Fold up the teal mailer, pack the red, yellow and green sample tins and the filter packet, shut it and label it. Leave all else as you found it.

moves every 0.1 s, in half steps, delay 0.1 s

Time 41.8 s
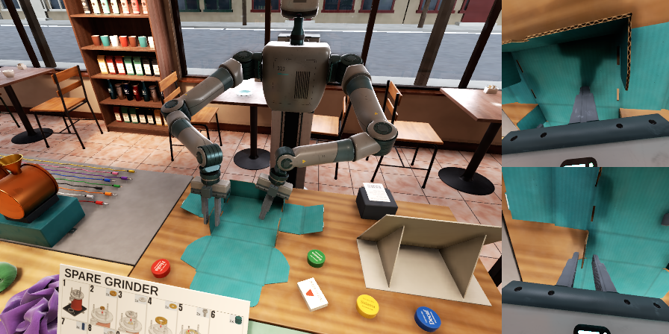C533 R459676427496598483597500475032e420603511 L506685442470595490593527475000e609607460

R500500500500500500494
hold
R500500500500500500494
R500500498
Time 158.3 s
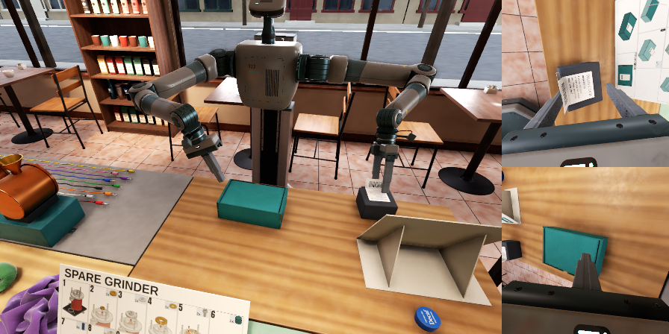C533 R469646452541590489413543523000e386589525 L620660454496593462489462408098e677578543

L500508523500500500484
L502508522
L502508522500500500485
L502506522
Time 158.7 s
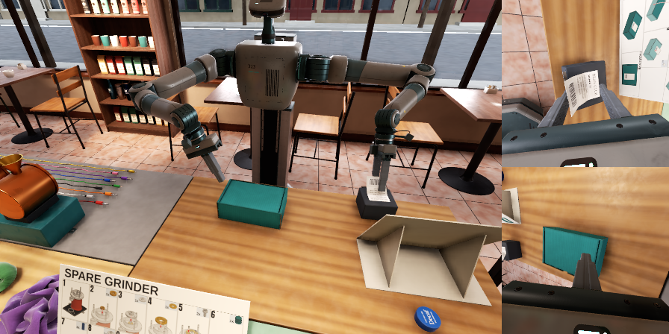C533 R469646452541590489413543523000e386589525 L621662458496593462489462408067e678579546

L502506522500500500485
L502506522
L502506520500500500485
L500506523
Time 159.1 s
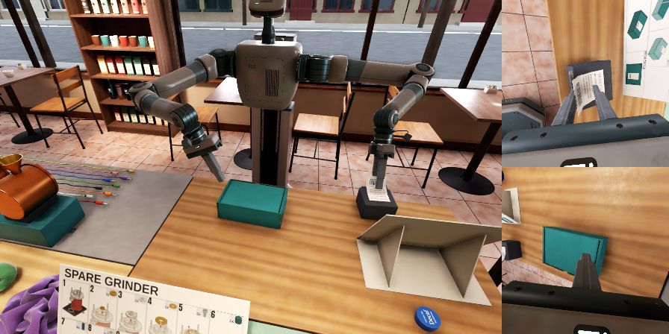C533 R469646452541590489413543523000e386589524 L621663461496592462489462408037e679579549

L500506521
L500502516
L500500508
hold
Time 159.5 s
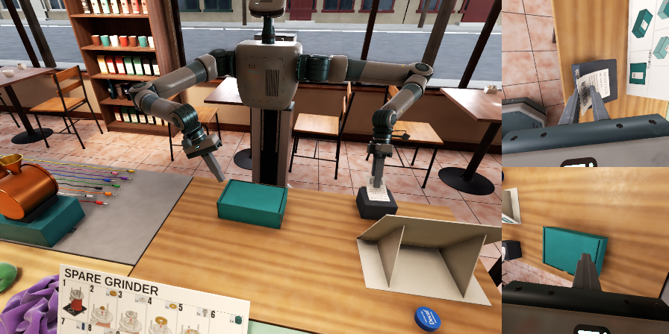C533 R469646452541590489413543523000e386589524 L622665464496593462489462408022e679579551

L499498502500500500490
L499498502500500500478
hold
hold
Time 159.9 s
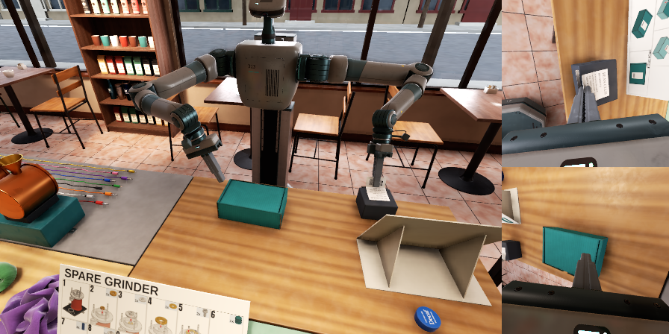C533 R469646452541590489413543524000e386589524 L622665465496593463489462408000e679579551

hold
hold
L499484498e500506500
L499470496e500504500
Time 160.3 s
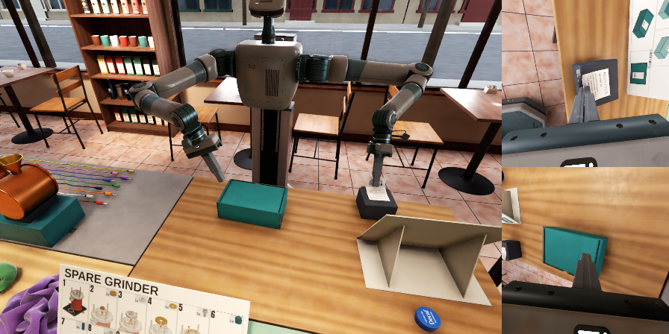C533 R469646452541590489413543523000e386589524 L622665465496593462489462408000e679579551

L497452488e499506496
L498442484
L494424472
L495410466
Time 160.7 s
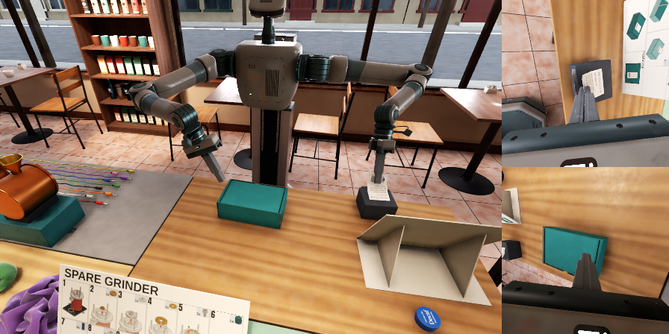C533 R469646452541590489413543523000e386589524 L621658463496593462489462408000e679580552

L495394466
L495390476
L496418487
L497456497
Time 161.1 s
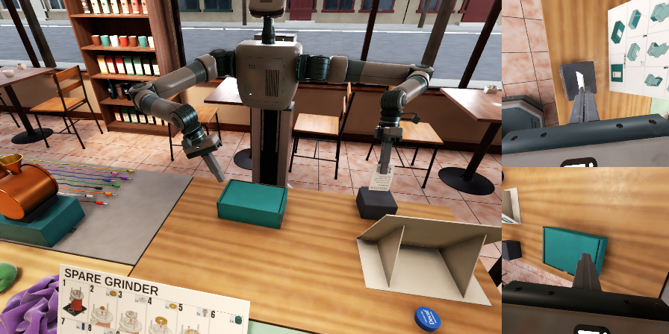C533 R469646452541590489413543524000e386589524 L621642457496593462489462408000e679579548

hold
hold
hold
L472498489498502499500
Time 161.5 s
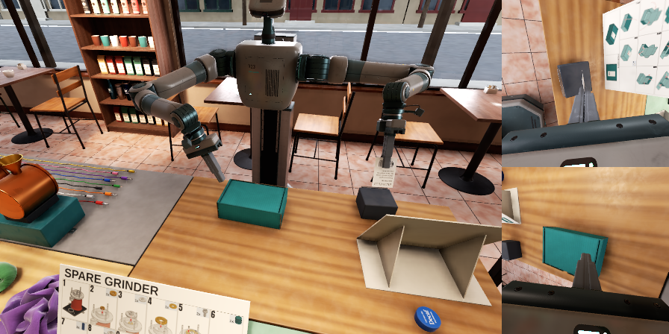C533 R469646452541590489413543523000e386589524 L621636456496593462489462408000e678578547

L440496477494502500500
L399496460492504502500
L373498448490504503500
L357498442488506503500
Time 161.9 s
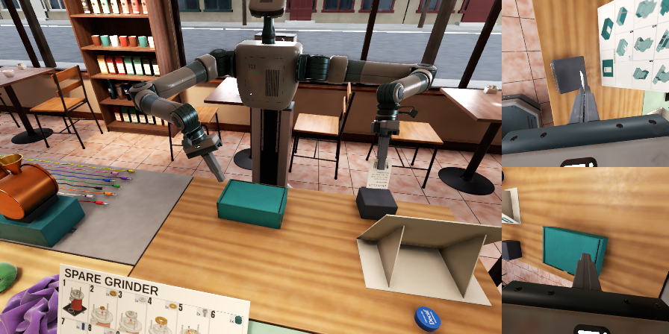C533 R469646452541590489413543523000e386589524 L612636453495592460488460409000e676576539

L350498440488506503500e432462355
L350496440488506503500e419462352
L350496440488504503500e413464358
L351496442487504504500e400470364
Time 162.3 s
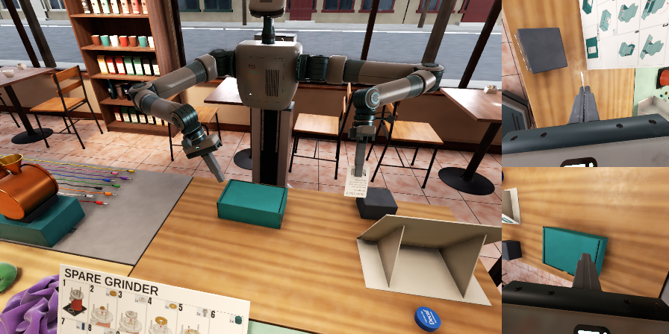C533 R469646452541590489413543523000e386589524 L587636442493589455486454412000e666570514

L350498444487506504500
L346496460487506504500
L341498482487506504500
L341496511485506504500
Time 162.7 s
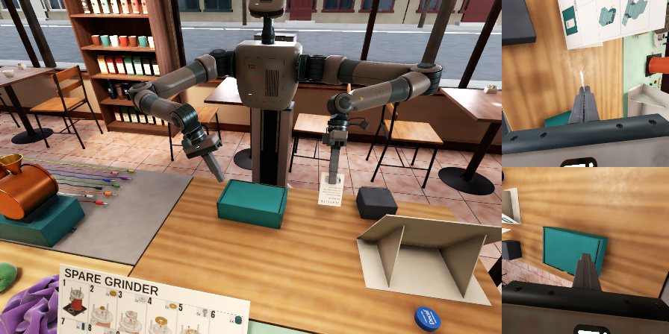C533 R469646452541590489413543523000e386589524 L561636432490585449485448416000e648565492

L344496535484506502500e372502407
L347496555482506503500e362504414
L350498565484508502500e351508421
L353500568485508504500e346514431
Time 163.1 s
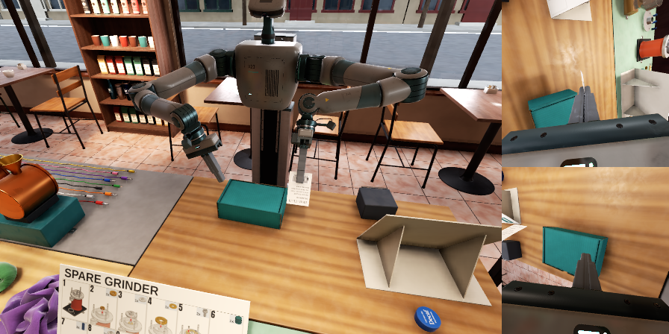C533 R469646452541590489413543523000e386589524 L534636435487580442483440422000e626565475

L353502568485506504500e333522439
L357514569481506505500e322536450
L364528569478504504500e318552459
Re502498499 L392544559479504506500e344564477
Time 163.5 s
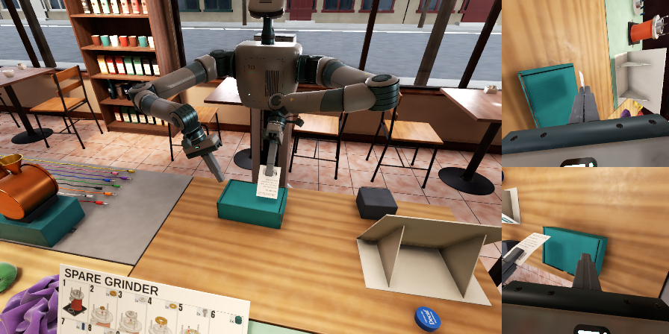C533 R469646452541590489413543523000e385590524 L509637447483574435481432429000e598568464

L426554546479502506500
L462542527
hold
hold
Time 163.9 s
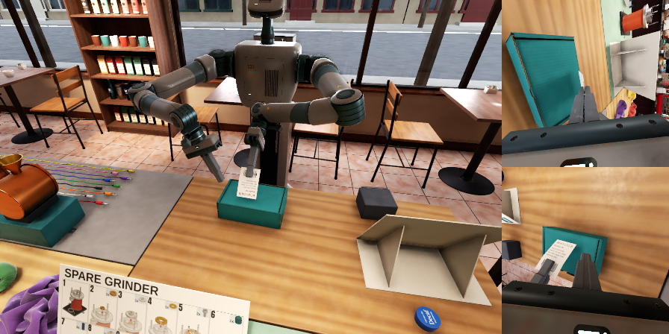C533 R468646452541590489413543523000e385589525 L493646455480565427482424438000e575579461

hold
hold
hold
hold
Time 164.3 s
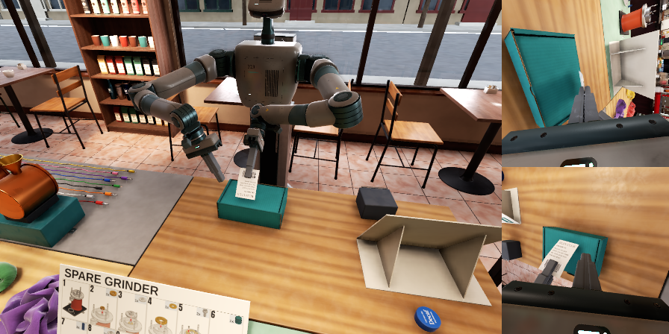C533 R469646452541590489413543523000e385589525 L493646456480564426483423438000e574580461

L502500501
L504500501
hold
hold
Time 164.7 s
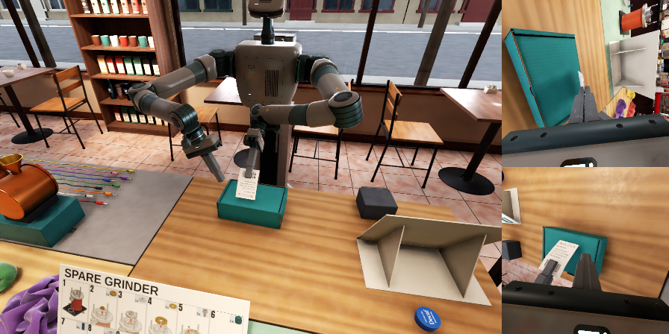C533 R469646452541590489413543523000e385589525 L493646455480564426483423438000e575580461

hold
L501520502500498500500
L503540503
L504552505
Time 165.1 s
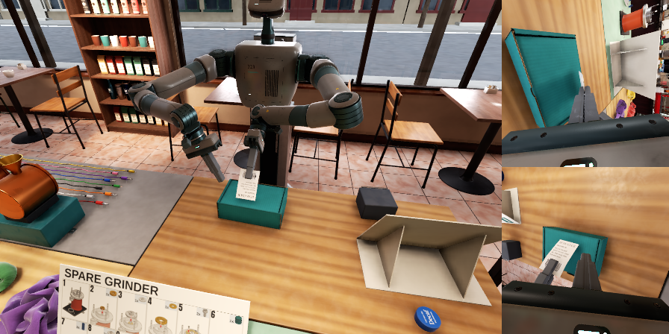C533 R469646452541590489413543523000e385589525 L493648455480564426483424438000e575581461

L502548508
L503542512e495530504
R504500501 L505540517e491528505
R526512495501500502500 L505536519
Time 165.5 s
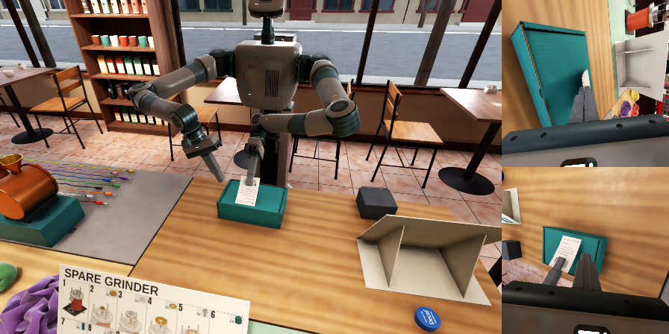C533 R469646452541590489413543523000e385589525 L493657456480564426483423438000e574587461

R551530490 L506534521
R586554480 L505526517
R605570475 L506518513
R599574476
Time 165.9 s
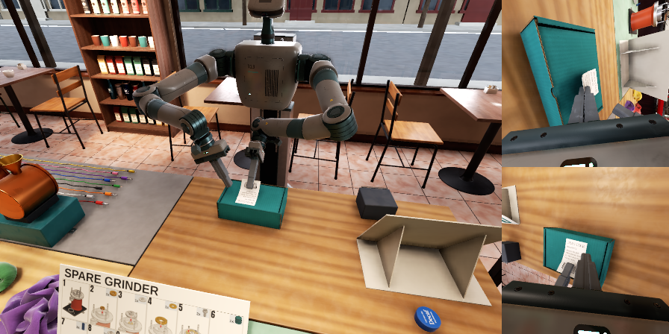C533 R478652450541591490412542524000e391591520 L494662459480564426483423438000e572592462

R576566483
R545554490
R520540497
R506526500
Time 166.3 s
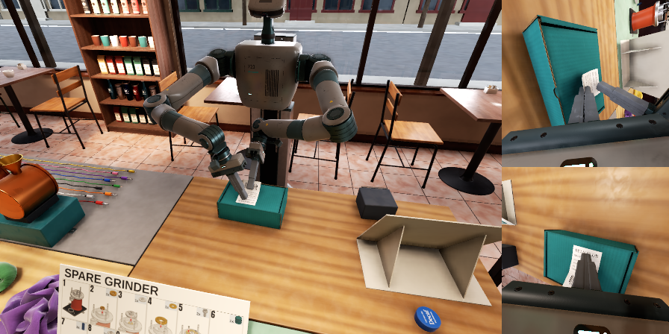C533 R491664447541591490412542524000e402598514 L494663460480564426483423438000e572593462

hold
hold
L499492498
L499488498500500500510
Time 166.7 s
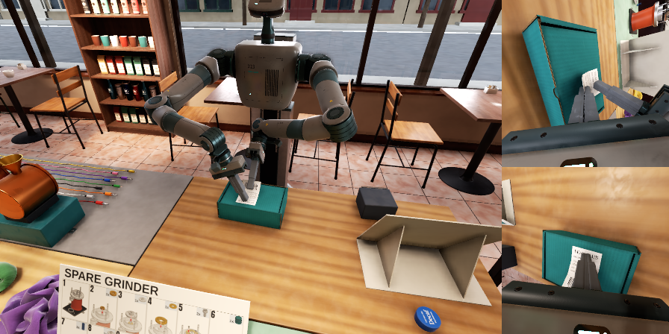C533 R491665447541591489412542523000e403600514 L494663460480564426483423438000e572593462

L504486515
L511492539500500500506
L518494564e478518504
R501506502 L528490569502500499500
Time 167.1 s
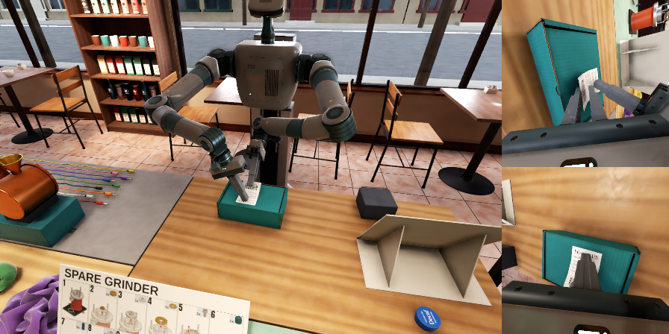C533 R491665447541591489412542523000e403600514 L495662463480564426483423438016e572593462

R501492502 L560472537518498497500
R502480508 L597454498538494494503
R511478539 L626442467548488495500e699390505
R521484567 L638438459551484498509
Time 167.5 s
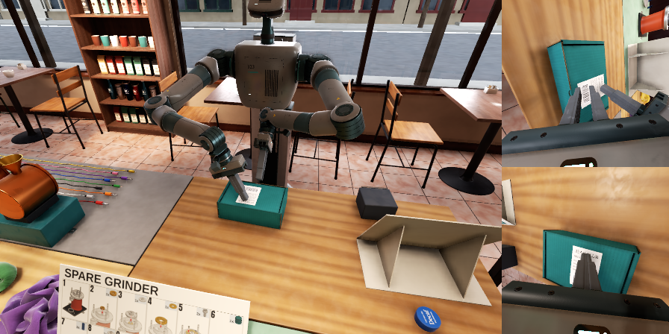C533 R491664447541591489412542524000e403600514 L507657468483574435482433428019e579591462

R518508564 L640438457551480503500
R508526537 L638440457549476503511
R501526512500500500500 L637444454546474502500
R501512502 L633446455546474500510
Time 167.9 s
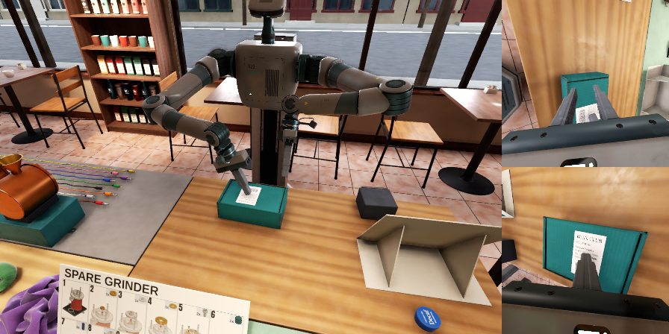C533 R493665456540591489412542524000e400600516 L531647460490590458493457410039e616573469

R499492502 L615452459539478497500e601460565
R500480508 L591462468531482498508e570470549
R508478537 L553476483518490499500
R516486566 L526488495
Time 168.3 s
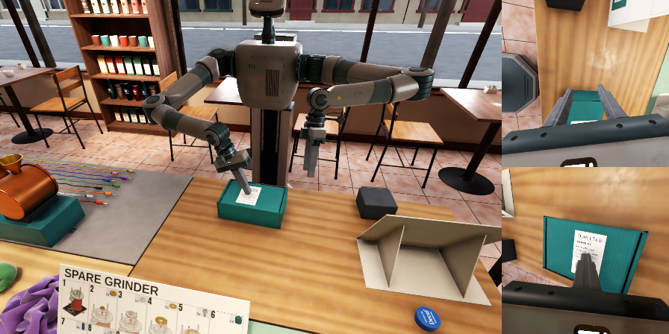C533 R494664456540591489412542524000e399600516 L550640453494597478504478403057e637565482

R515508562 L505494503501498498500
R506526538e496512507
R501526512
R499512502
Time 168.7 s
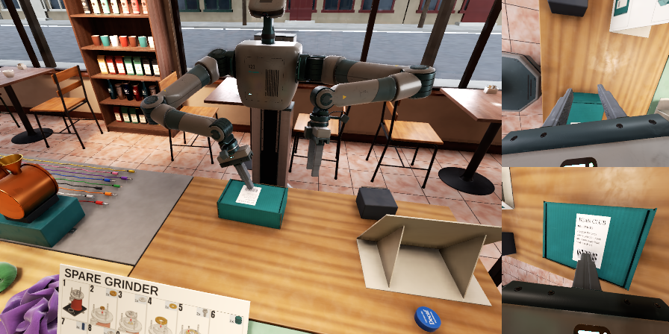C533 R496666465540591489412542524000e397601518 L552638453495598480506480402057e639565483

R501492502 L501500502500500500500
R501478502502500506500
R501474502509500533500
R501476502517500562518 L499496502
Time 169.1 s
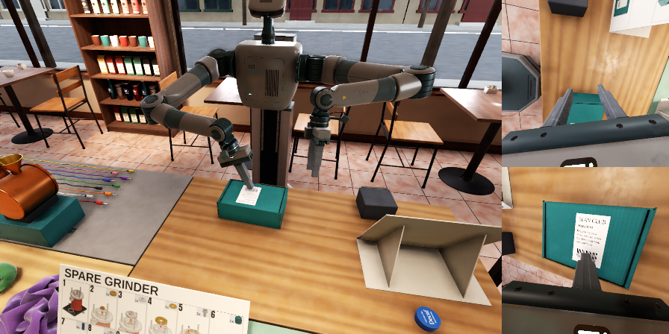C533 R496664465539592489412540524000e397600518 L552639453495598480506480402057e639565483

R501492502519500569500
R501506502514500558529
R496524501508500537500
R494532502503500518506
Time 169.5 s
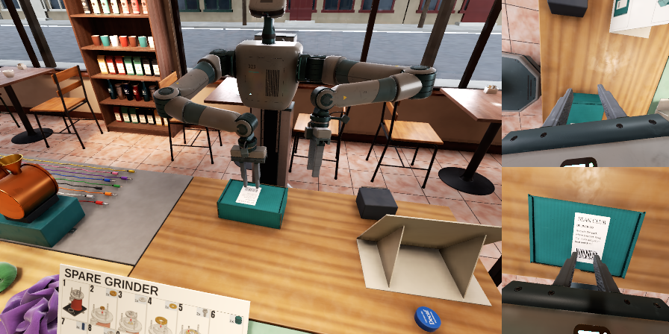C533 R497664465504600499404504526038e416588504 L553639453495598480506480402057e639564483

R495528504
R499512502
R499494502
R497480497
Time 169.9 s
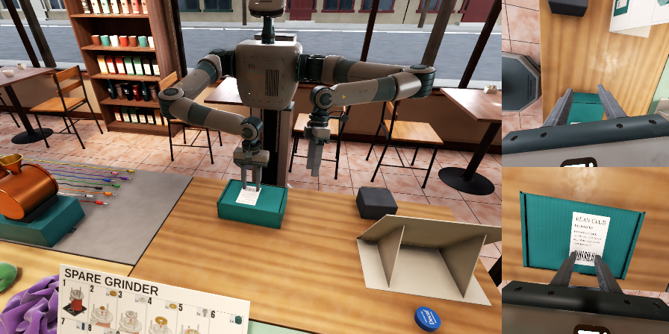C533 R496667465499600499403500526045e421589502 L552638453495598479505480402057e638564483

R489476468
R481482441
R482506445
R489526470
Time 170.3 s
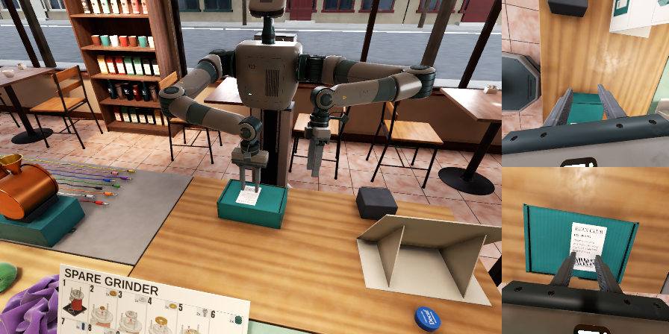C533 R494664458499600500403499526044e422587502 L552639453495598480506480402057e639564483

R498526492
R500512500
R499496502
R497482497
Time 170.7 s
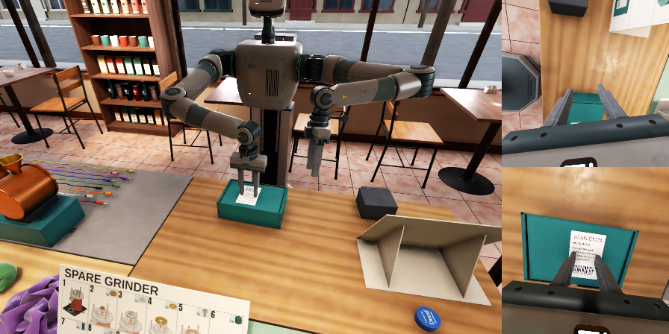C533 R494666456499600499403500526044e423588502 L552638453495598479505480402057e638564483

R491478467
R483482438
R482504445
R488524470
